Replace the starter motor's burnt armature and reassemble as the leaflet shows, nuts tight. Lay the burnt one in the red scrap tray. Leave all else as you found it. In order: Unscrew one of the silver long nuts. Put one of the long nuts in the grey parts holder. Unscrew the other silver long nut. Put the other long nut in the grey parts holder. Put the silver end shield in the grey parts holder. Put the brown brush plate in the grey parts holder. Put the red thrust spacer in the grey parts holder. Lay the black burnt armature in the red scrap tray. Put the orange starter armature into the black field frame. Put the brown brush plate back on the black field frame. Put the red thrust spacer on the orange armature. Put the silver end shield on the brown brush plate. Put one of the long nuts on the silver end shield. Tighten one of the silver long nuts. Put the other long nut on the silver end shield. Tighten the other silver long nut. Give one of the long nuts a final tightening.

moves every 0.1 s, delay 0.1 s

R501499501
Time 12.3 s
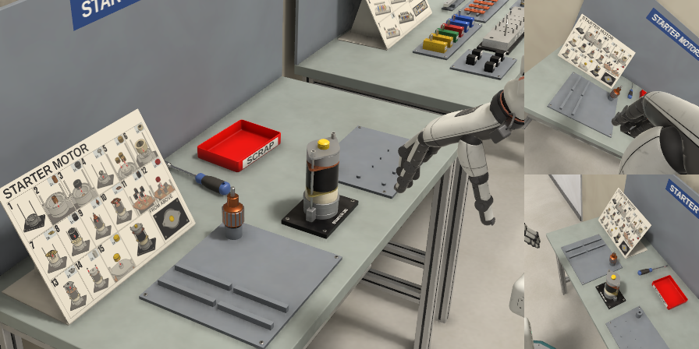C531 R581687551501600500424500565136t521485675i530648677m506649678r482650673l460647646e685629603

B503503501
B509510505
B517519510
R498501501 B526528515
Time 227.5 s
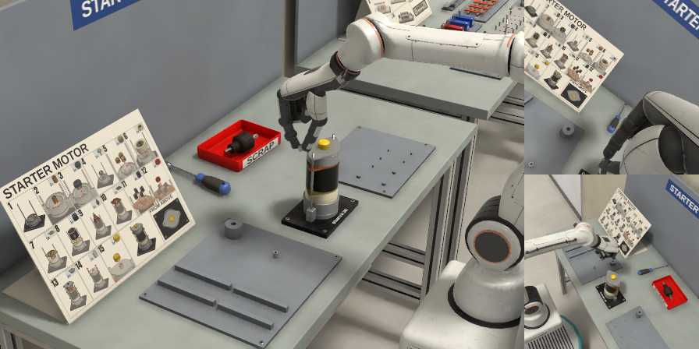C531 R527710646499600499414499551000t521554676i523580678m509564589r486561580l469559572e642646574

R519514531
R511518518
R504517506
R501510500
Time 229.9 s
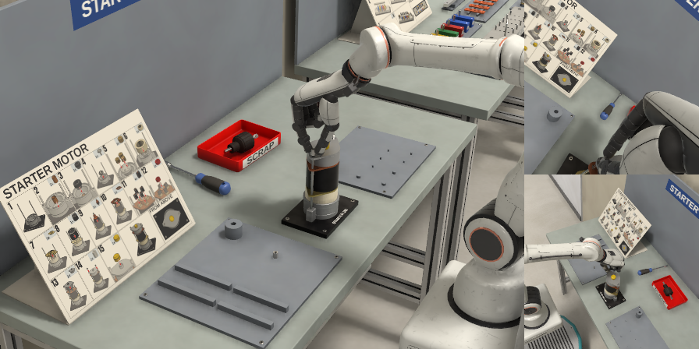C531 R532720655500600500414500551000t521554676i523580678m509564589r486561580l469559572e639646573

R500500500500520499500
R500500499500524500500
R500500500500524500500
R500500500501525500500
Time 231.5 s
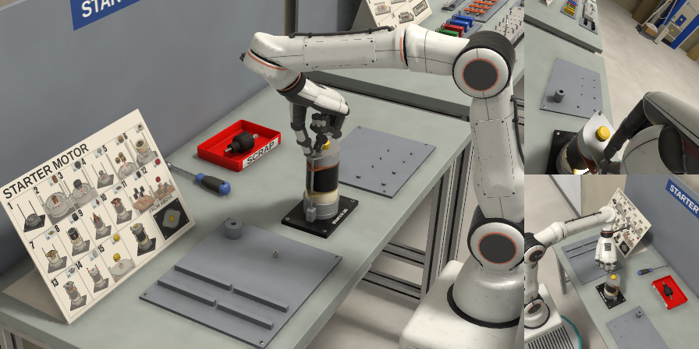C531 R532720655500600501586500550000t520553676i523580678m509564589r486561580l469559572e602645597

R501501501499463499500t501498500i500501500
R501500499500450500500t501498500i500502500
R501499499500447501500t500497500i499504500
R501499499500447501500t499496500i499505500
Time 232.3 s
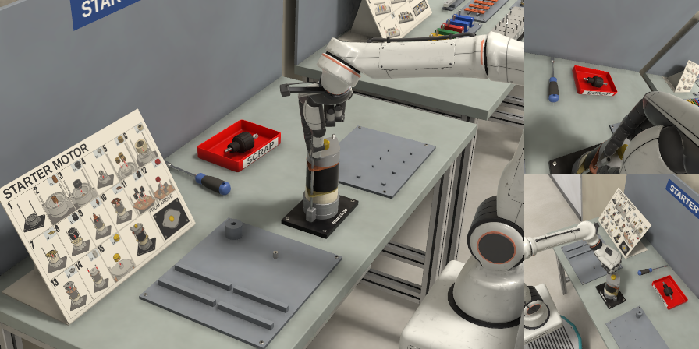C531 R532720655502600499468501595006t520547676i523586678m509563593r486559583l470557575e638645581

R501499500500470502500m500497507r500498509l500499504
R501499500501472502500m500498506l500500502
R501499501501475502500r500501505l500500502
R501500501500477502500r500500503l500500502
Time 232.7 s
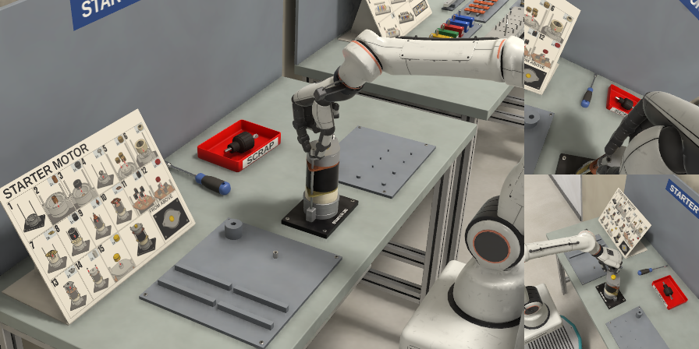C531 R532721655501600500432501573005t521547676i523586678m509560602r486557592l469556580e641646575

R501499501499477501500m499501502l500500502
R502499503500480501500m499501502l501500502
R503500510500488501500l501500502
R505500513m500501502l501500502
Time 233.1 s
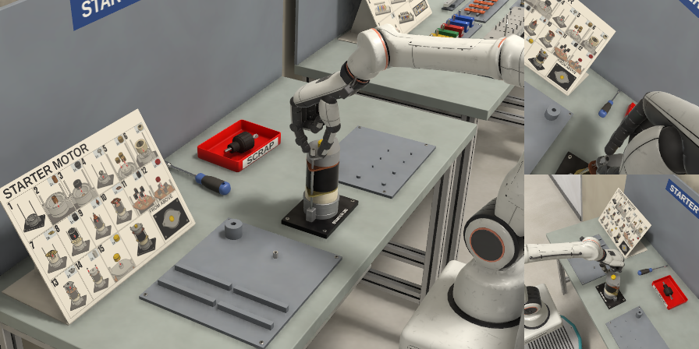C531 R533720657501600501414500551005t521547676i523586678m509561604r486557594l470556583e638645574

R503500508499500501500l500499502
R501500502m500501501
hold
hold
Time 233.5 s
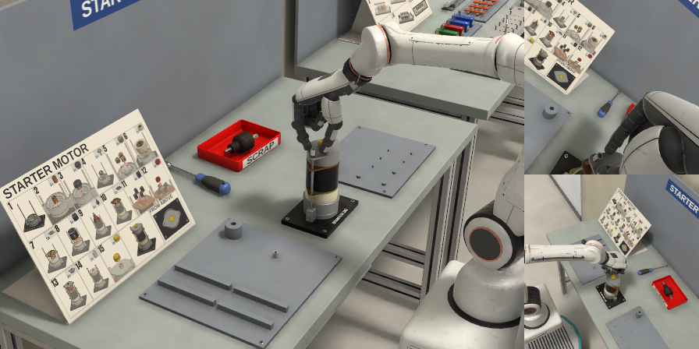C531 R533721659500600500414500551006t521547676i523586678m509562605r486557594l469555585e637645574

R493499487
R488499475
R499500475
R513500485
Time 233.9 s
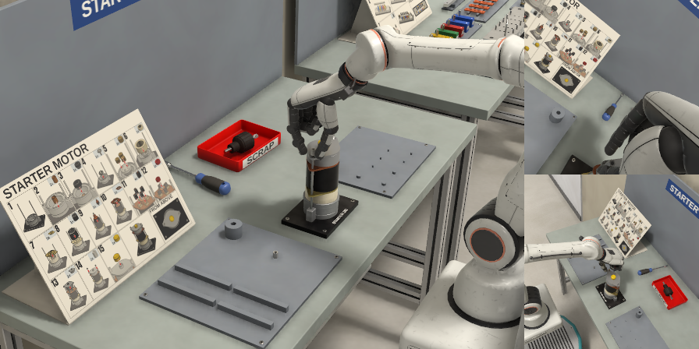C531 R531721651501600500414500551006t521547676i523586678m509562605r486557594l469555585e641646573

R513499499
R506499510
R503500515i499500500
R507500516
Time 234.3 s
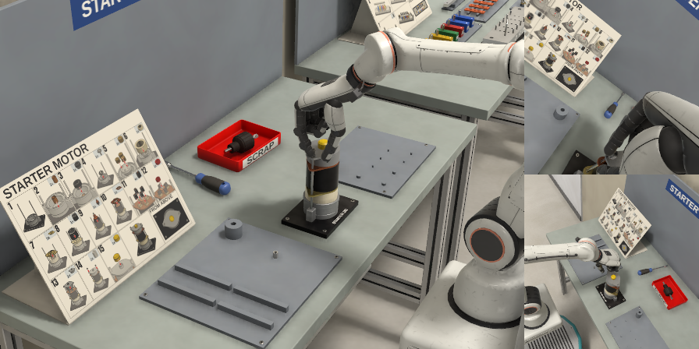C531 R534721651499600499414500551005t521547676i524584678m509562605r486557594l469555585e641647571

R513500516
R514500513i498496499
R500500509i499495499
R484500507i500498499
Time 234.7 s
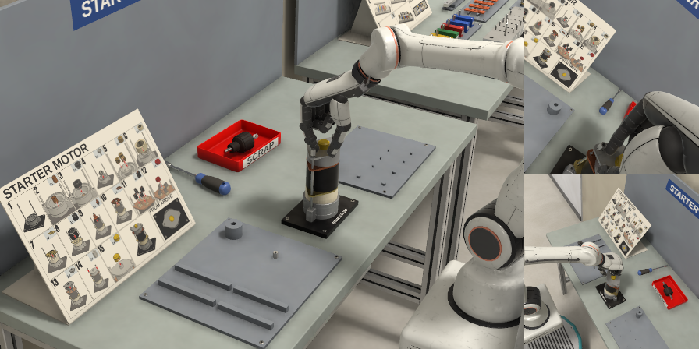C531 R537720657499600500414500551006t521547676i522587678m509562605r486557594l469555585e639646571

R479501494i500499500
R483500479
R499499477
R514499485
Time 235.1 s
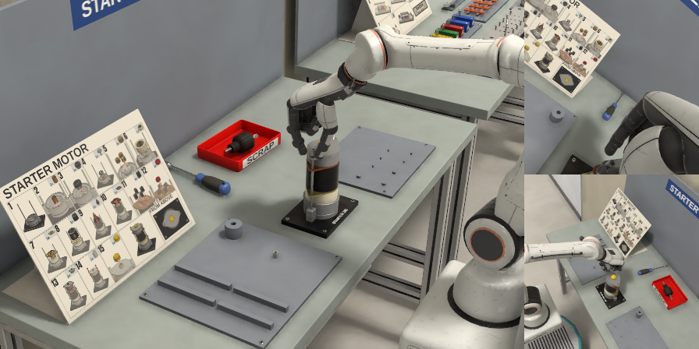C531 R531721651501600500414501551006t521547676i522586678m509562606r486557594l469555585e641646573

R514499499
R507499510
R504500514
R507500516i499502500
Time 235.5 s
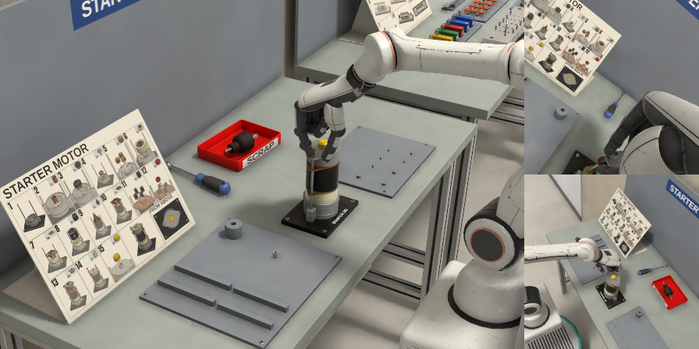C531 R534721651499600499414500551005t521547676i524584678m509562606r486557594l469555585e642647571

R512500516i498503500
R514500517
R502500512i499494498
R486500508i499496499
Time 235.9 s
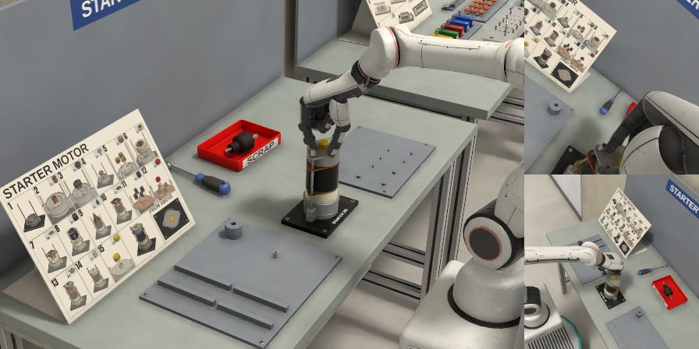C531 R537720657499600500414500551006t521547676i522587678m509562605r486557594l469555585e639646571

R479500494i500499500
R483500479
R499499477
R514499485
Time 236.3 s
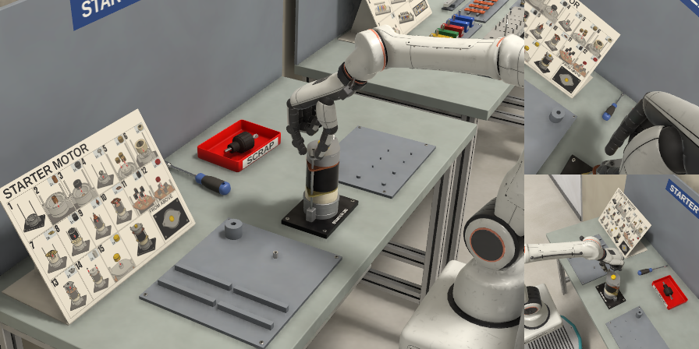C531 R531721651501600500414501551006t521547676i522587678m509562605r486557594l469555585e641646573

R514499499
R506500510
R504500514
R507500516
